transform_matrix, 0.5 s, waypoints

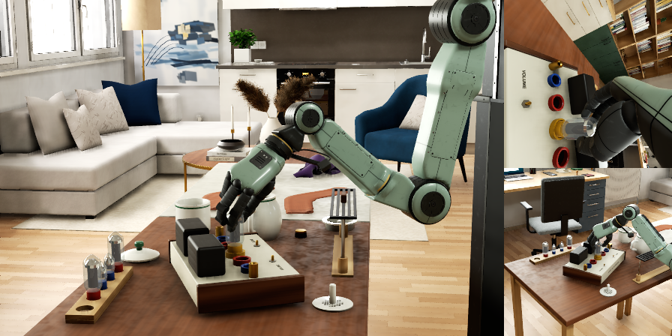R 586 -95 142, 25 -41 -88, 86 51 1, 33, tips 18 31 148, 30 83 150, 7 83 149, -13 52 67. Base. Camera 1220 1371 548, -41 -89 -18, -91 42 -1
matrix: -0.447 0.858 0.254 0.586 0.753 0.514 -0.411 -0.095 -0.483 0.008 -0.875 0.142; gripper: 0.033; thumb: 0.018 0.031 0.148; index: 0.030 0.083 0.150; middle: 0.007 0.083 0.149; ring: -0.013 0.052 0.067
base: 0.000 0.000 0.000

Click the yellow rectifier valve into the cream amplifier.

matrix: -0.449 0.858 0.250 0.585 0.753 0.514 -0.411 -0.097 -0.481 0.003 -0.877 0.141; gripper: 0.056; thumb: 0.018 0.020 0.148; index: 0.031 0.096 0.150; middle: 0.008 0.095 0.149; ring: -0.013 0.050 0.073
